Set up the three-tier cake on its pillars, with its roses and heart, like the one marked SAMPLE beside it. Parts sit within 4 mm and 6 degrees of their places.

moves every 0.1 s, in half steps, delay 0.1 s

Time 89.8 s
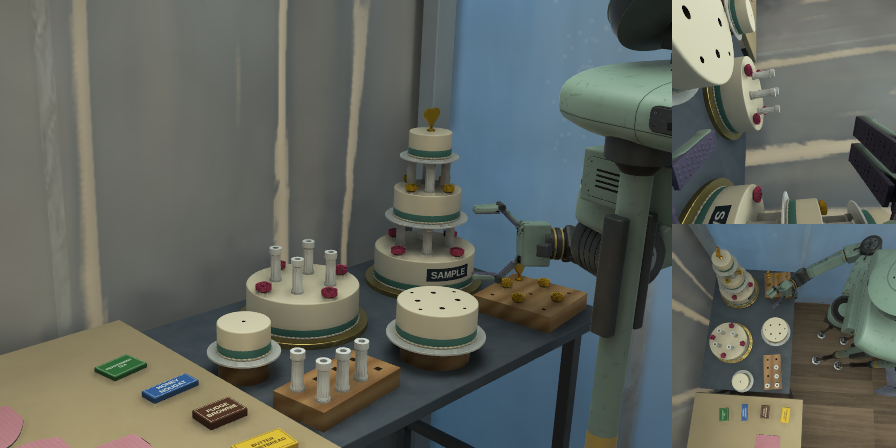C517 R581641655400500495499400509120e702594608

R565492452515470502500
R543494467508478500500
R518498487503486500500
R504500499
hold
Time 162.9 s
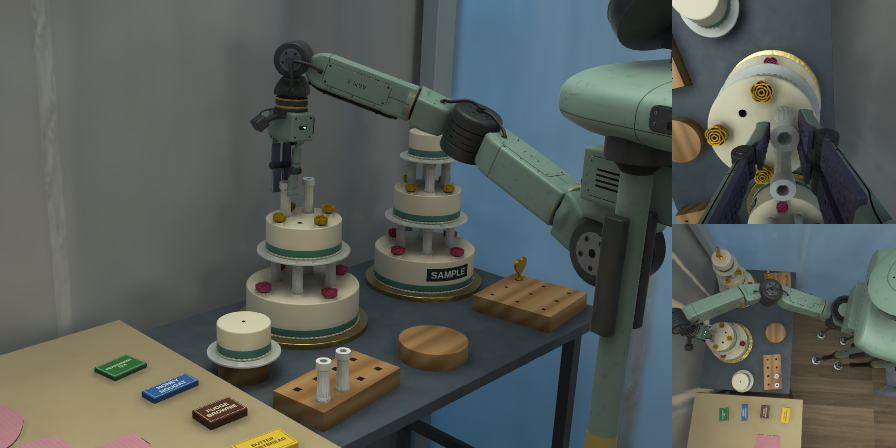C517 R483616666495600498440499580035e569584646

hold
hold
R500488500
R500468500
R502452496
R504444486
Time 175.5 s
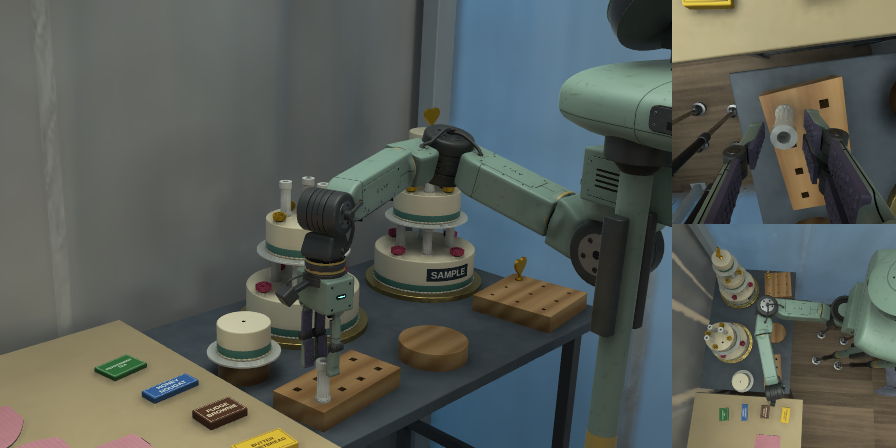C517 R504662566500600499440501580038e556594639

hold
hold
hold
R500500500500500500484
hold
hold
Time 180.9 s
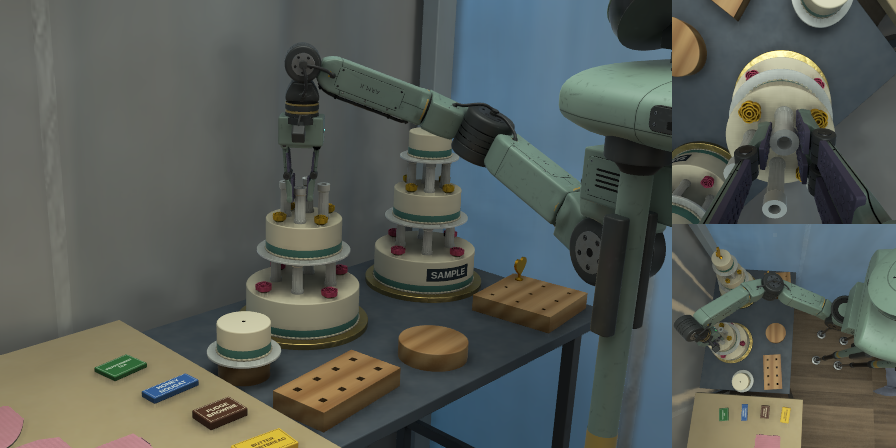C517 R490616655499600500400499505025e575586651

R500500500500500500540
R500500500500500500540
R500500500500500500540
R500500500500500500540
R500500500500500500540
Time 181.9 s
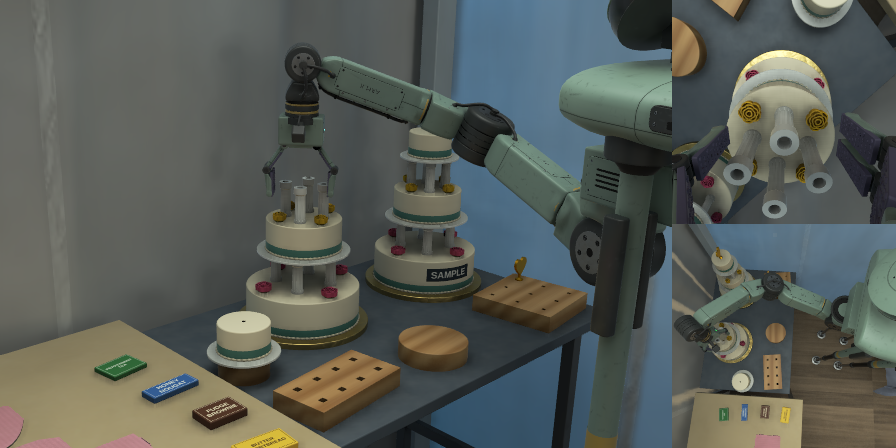C517 R490616655499600500400499505110e575586651

hold
R500488500
R500468500
R499456499501500501500
R496458496503498503500
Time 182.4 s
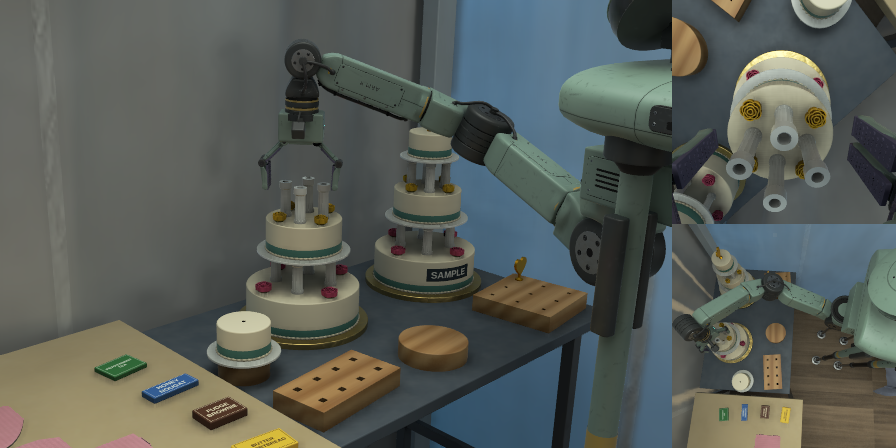C517 R490612655499600500400499505118e574584650

R489472488507494507500
R479490476513490515500
R474510462521484524500
R471530448528476531500
R478546437534472531500e544524533
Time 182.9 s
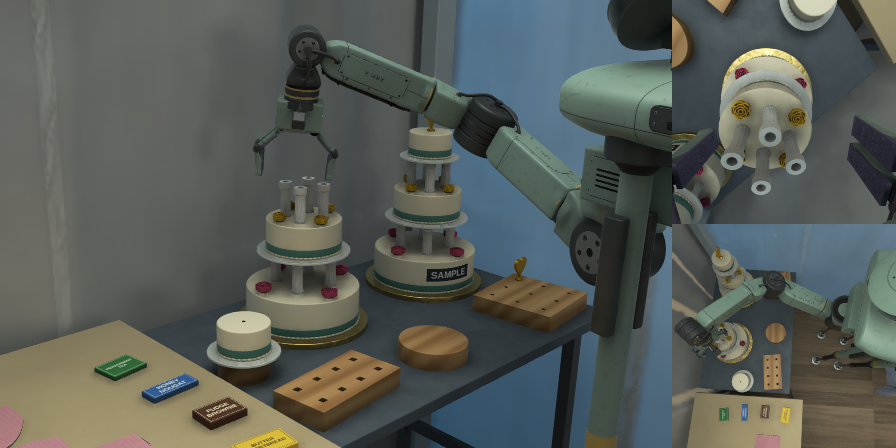C517 R486609649485598511401486494118e579583652

R485560430538470530500
R494574422540468529500
R504582421541466525500
R511590420541466522500
R515594421542466519500e498516504
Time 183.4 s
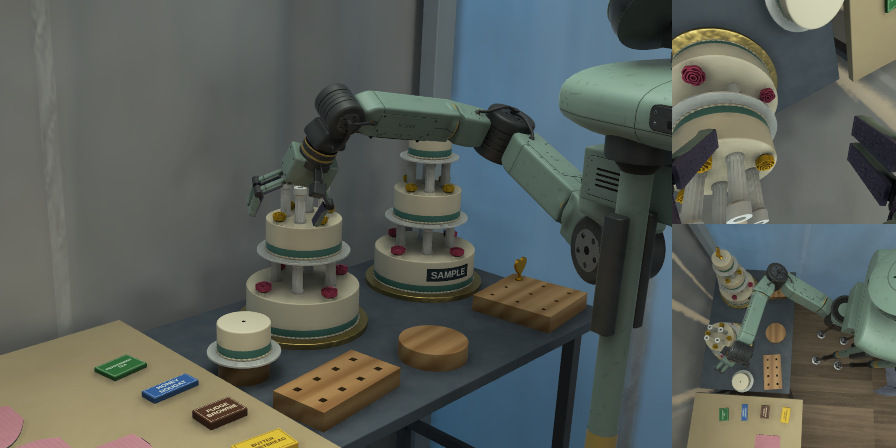C517 R484627630454582535414470459118e587587658

R517600420545466516500e476522497
R517600420546466515500
R512594424546466515500
R511598423546464512500
R505588431539464508500
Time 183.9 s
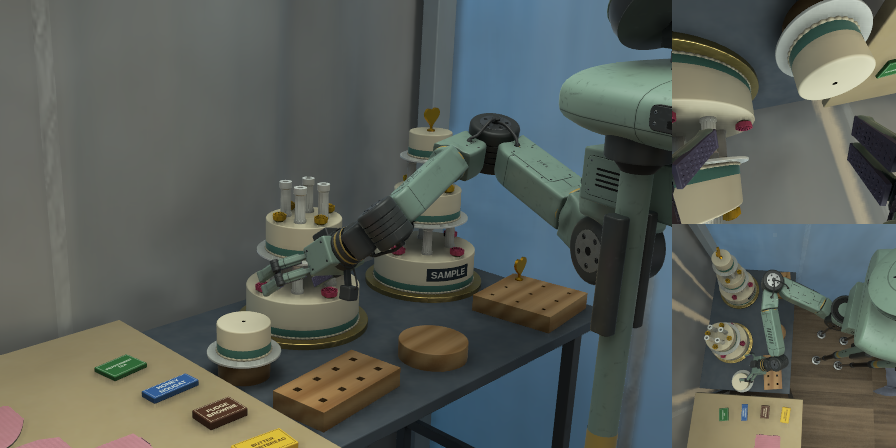C517 R488655607428553546439485422118e574593653

R503580438531464502500
R502562452521468497500
R503546465512476495500
R502526482503486494500
hold
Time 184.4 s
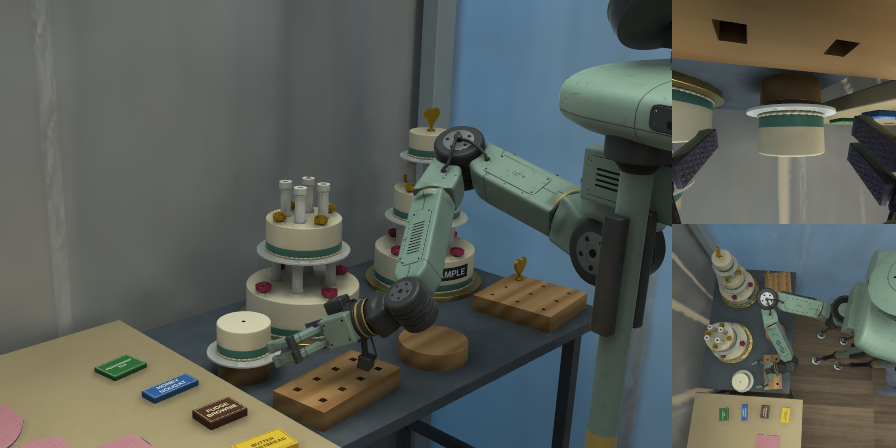C517 R489670596419546536459500409118e565597648

R500502500
hold
hold
R484496506
R465492512
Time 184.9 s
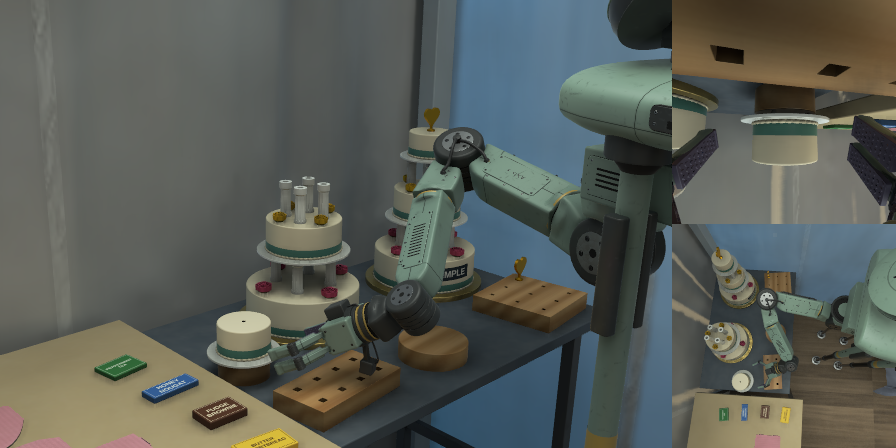C517 R488670596419547535461500408118e566597649

R451492520
R442492523
R442496525
R446498524
R457500521500498500500
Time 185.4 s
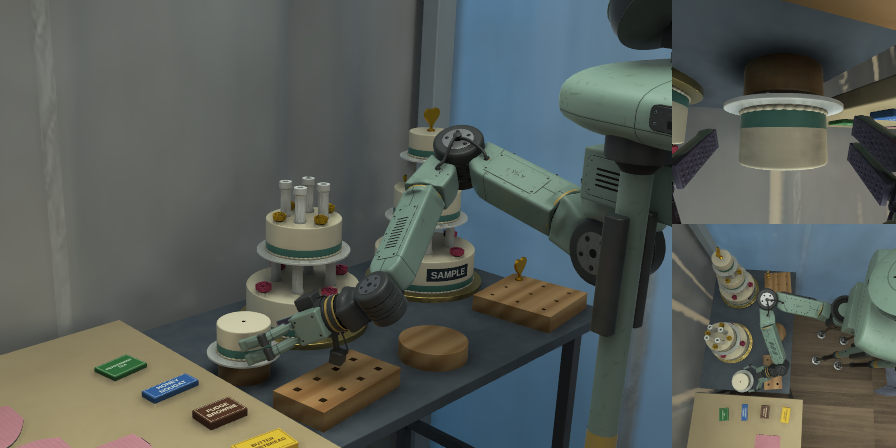C517 R474669602419547535460500408118e565596648

R467500514
R483500508
R494500503
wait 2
R500500500500500500460
hold
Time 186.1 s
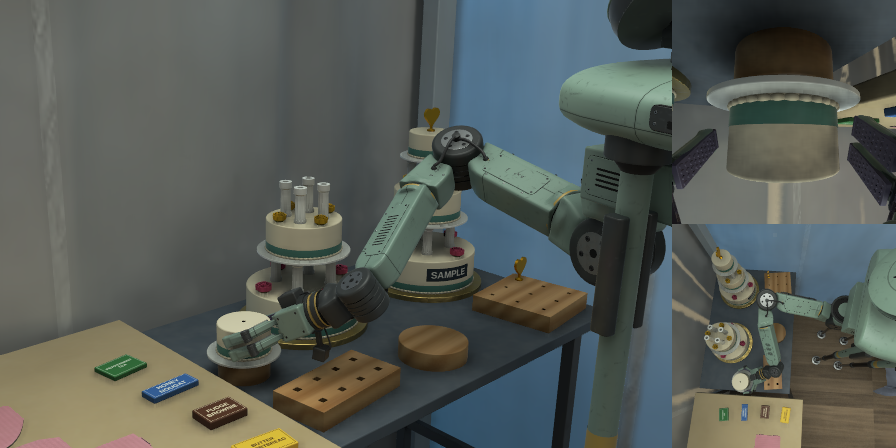C517 R469669604419547534461500408118e565596648

hold
hold
hold
hold
hold
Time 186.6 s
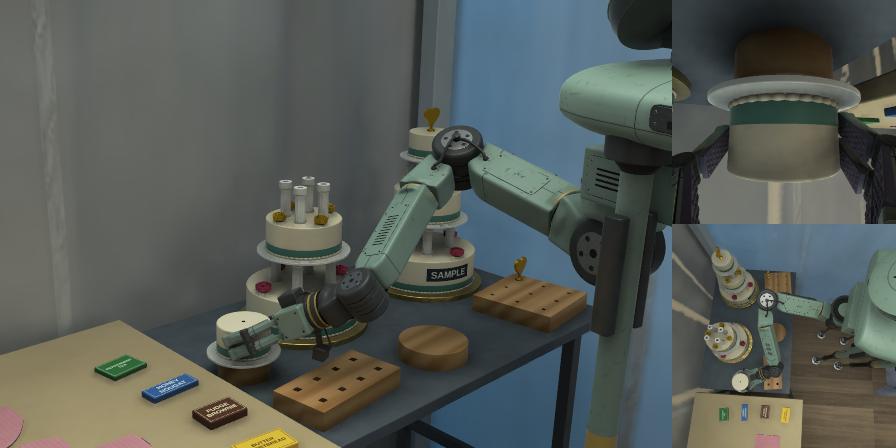C517 R469669604419547535461500408094e564596647

hold
hold
hold
R500500500
R500498500
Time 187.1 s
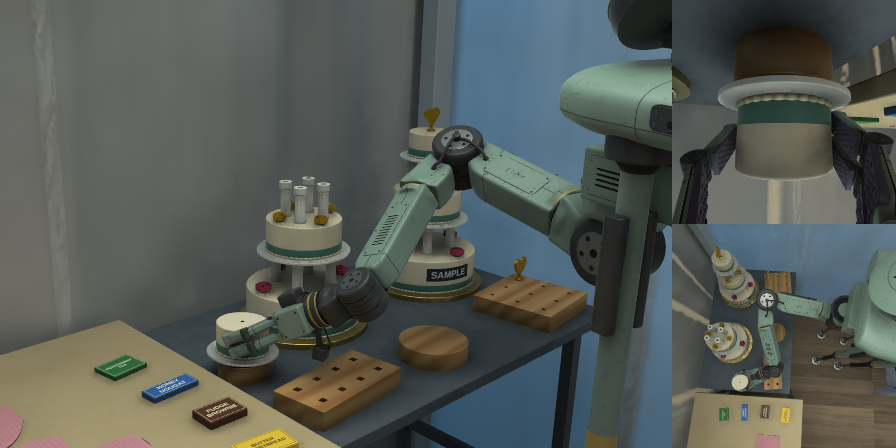C517 R469669604419547534461500408082e564596647

R500496500
R500492500
R500488500500500500497
R500484500
R500484500
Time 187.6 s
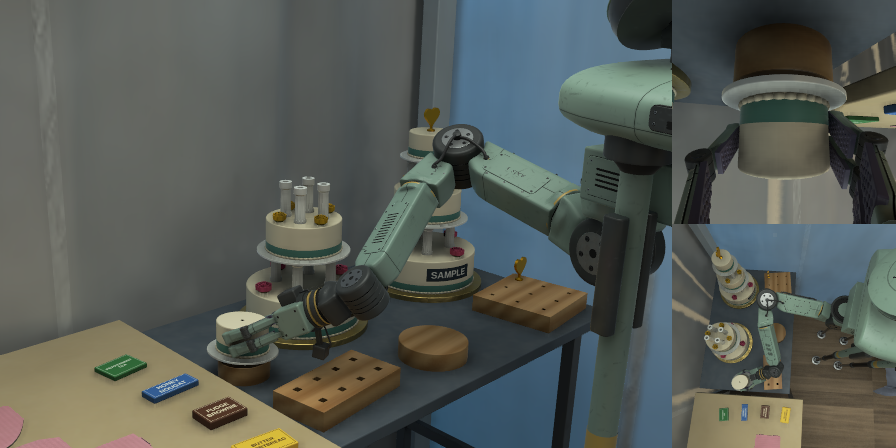C517 R469667604419547534461500408079e565595648

R500486500
R501488499
hold
hold
hold
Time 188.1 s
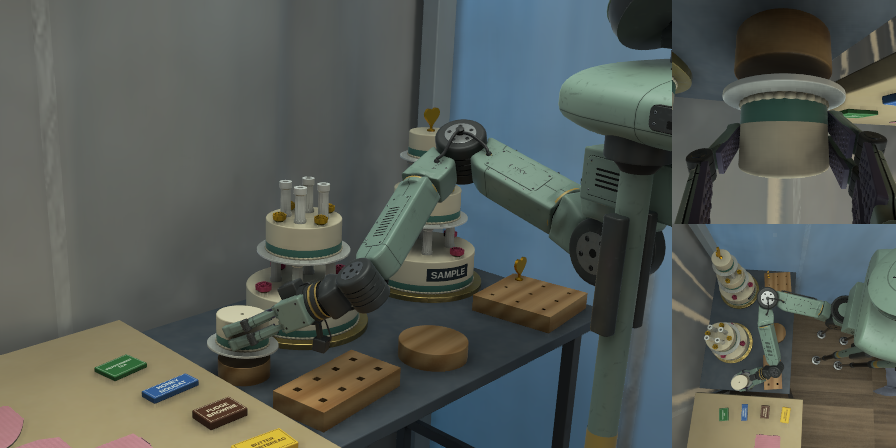C517 R469665604419547534461500408078e566593648

R500476500
R500452500
R501420501e525456501
R503404503e535470512
R502392509e541488522
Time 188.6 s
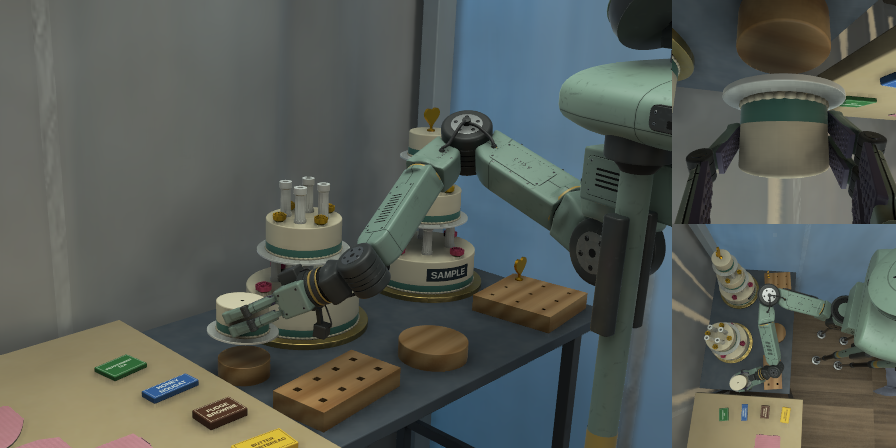C517 R469653604419547534461500408078e571586649

R504388513500502500500e540496523
R508390517e539502522
R508392520501502501500e537494517
R511392527e535502517
R514394536501504501500e535494514
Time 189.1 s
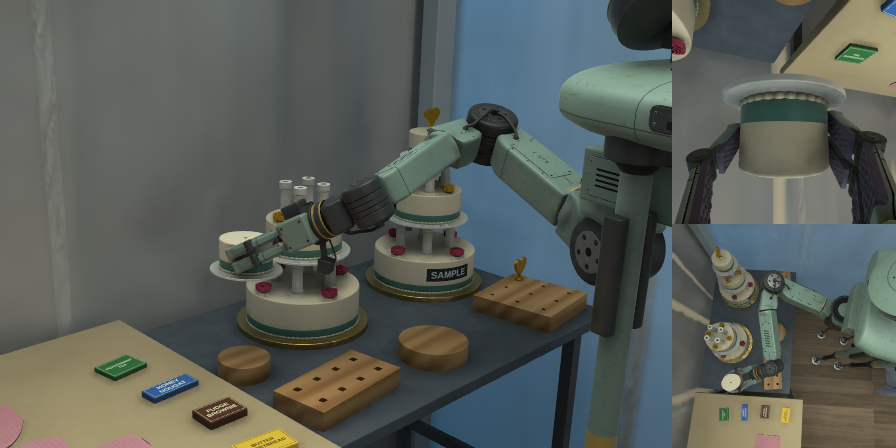C517 R471625608419548535460500408078e581585654

R519402548e540500518
R523408558501506501500e543506521
R529426571500506503500e551506521
R534442582500508503500e563502521
R541462595501508501500
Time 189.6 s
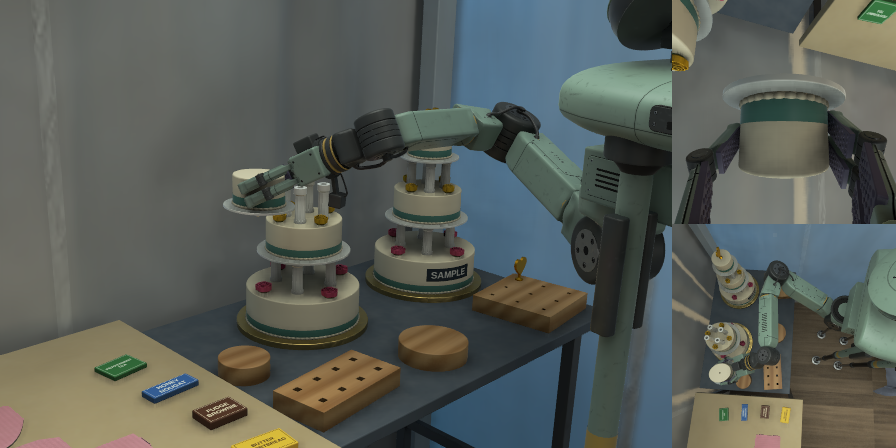C517 R478601625421547539455500411078e594586660

R543482598500508500500
R542498603500510500500
R543506601501510501500
R542508597501508501500
R541506593500508500500e559530511
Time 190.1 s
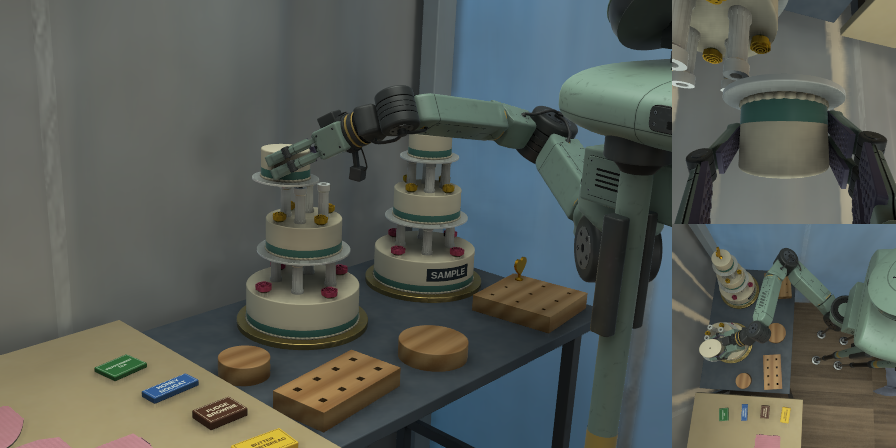C517 R488599649424547545449500414078e614591665

R530502572500508500500e542522508
R520500549
R510498523
hold
hold
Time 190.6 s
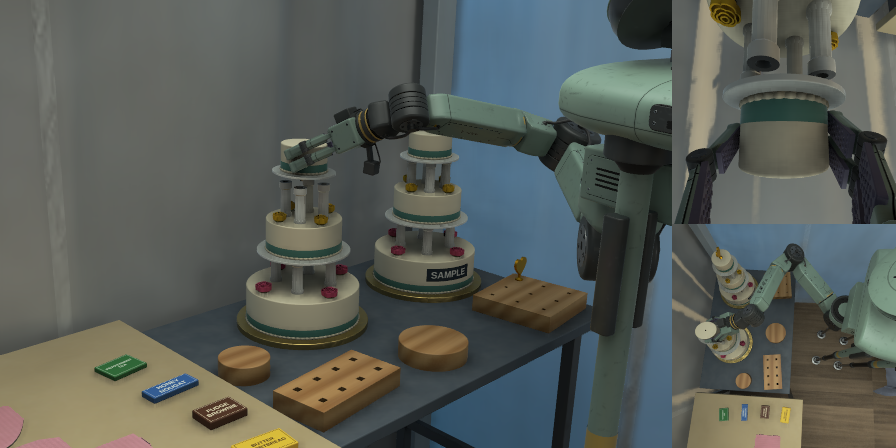C517 R493600664426547548446500416078e621594666

hold
hold
R501504499
R500508497
R501510499500502500500
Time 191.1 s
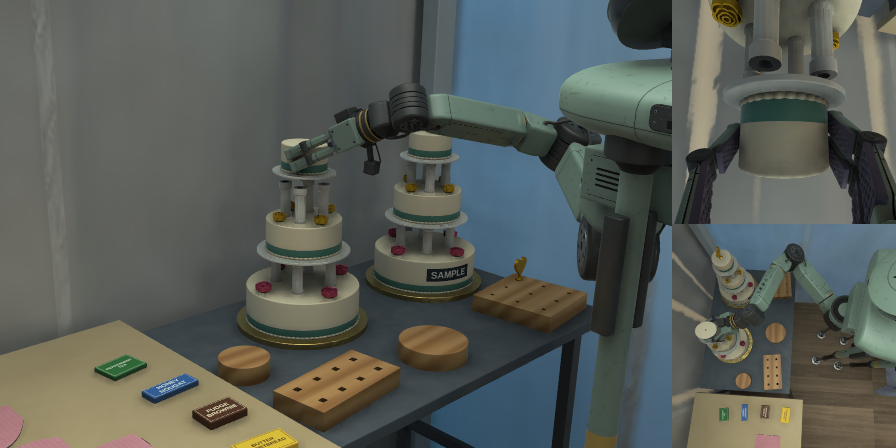C517 R493601663426547548446500416078e620594666

R500510500
R500510500
R500508497
hold
hold
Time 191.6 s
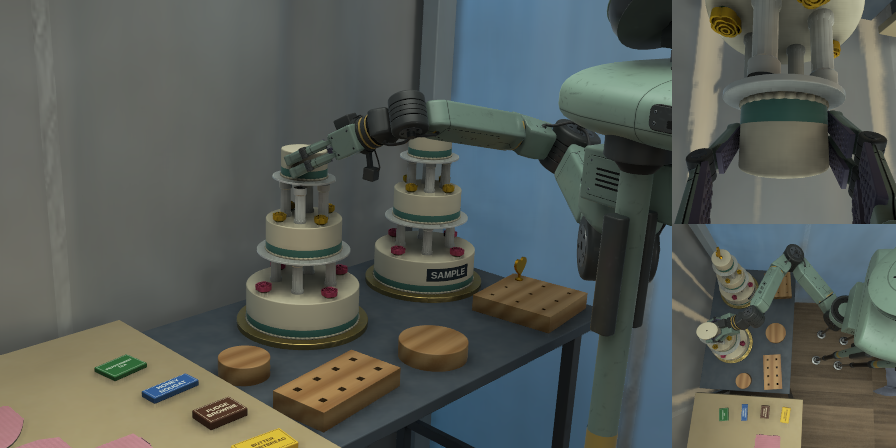C517 R493603663426547548445500416078e620595666

hold
R500502500
R500502500500498500530
hold
hold
hold
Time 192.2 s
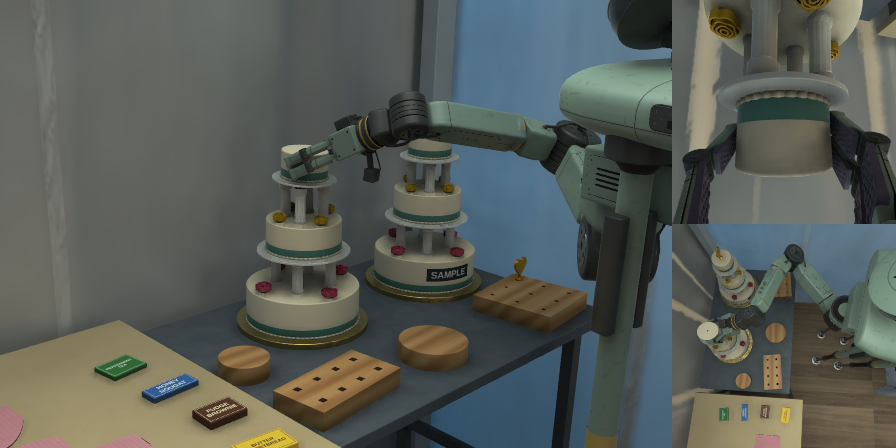C517 R493604663426547548446500416088e621596666

hold
hold
hold
R500504500
R503506497
